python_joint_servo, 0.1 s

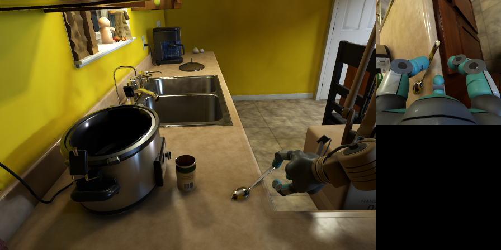R joints 42 36 146 -52 104 -83, 257 -422 32, -68 -41 -60, 48 37 -80, 37, tips 0 -29 120, 25 15 120, -25 14 120. Torso joints 68. Camera 794 -643 446, -90 -5 -43, -3 100 -5
arm.servo_j([0.726, 0.632, 2.555, -0.902, 1.808, -1.457])
arm.gripper.move(0.037)
arm.move_thumb(0.000, -0.029, 0.120)
arm.move_index(0.025, 0.015, 0.120)
arm.move_middle(-0.025, 0.014, 0.120)
torso.move(0.068)

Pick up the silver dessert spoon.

arm.servo_j([0.699, 0.662, 2.636, -1.012, 1.788, -1.499])
arm.gripper.move(0.038)
arm.move_middle(-0.025, 0.015, 0.119)
